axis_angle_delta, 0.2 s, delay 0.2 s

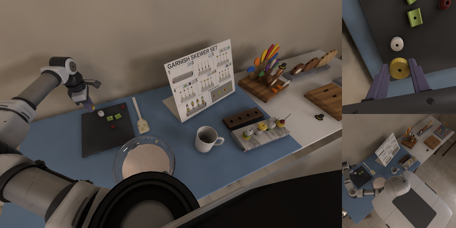R 807 169 86, 0 1 -100, -100 4 0, 34. Base. Head -22 52. Camera 239 -28 606, 57 -23 -79, -38 -93 0

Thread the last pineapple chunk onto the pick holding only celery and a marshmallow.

position: -7.1 -9.6 1.5; rotation: -0.64 0.74 0.20 0.2; gripper: 3.2
base: 0.0 0.0 0.0
